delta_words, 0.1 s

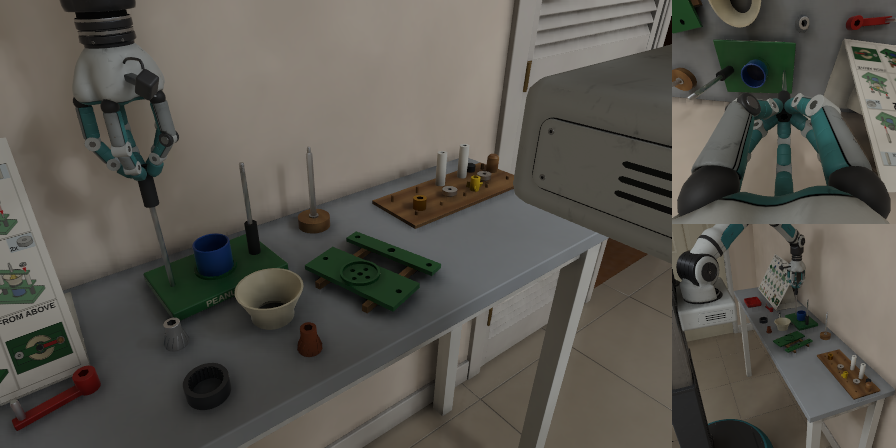R -262 223 568, 0 100 0, -97 0 25, 14, tips 0 -16 146, 14 -5 146, 9 12 146, -9 12 146, -14 -4 146. Base. Camera 1288, -2 49 87, 100 4 0

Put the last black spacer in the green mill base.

R down 13 close 14t500509495i487505492m494489493r507488492l514505491 B500500500
